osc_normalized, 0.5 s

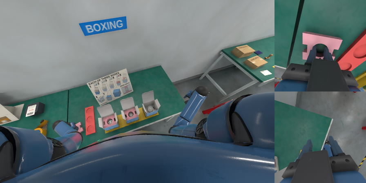R 384 -502 257, 18 -17 -97, -77 -64 -3, 60. L 299 578 25, 0 -1 -100, 46 -89 0, 28. Base. Camera 97 -8 991, 50 -6 -87, -12 -99 0

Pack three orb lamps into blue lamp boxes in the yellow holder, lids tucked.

[0.000, 0.000, 0.000, 0.000, 0.000, 0.000, -0.27, 0.017, -0.089, 0.276, -0.004, -0.032, -0.007, 0.26, 0.000, 0.000, 0.000]
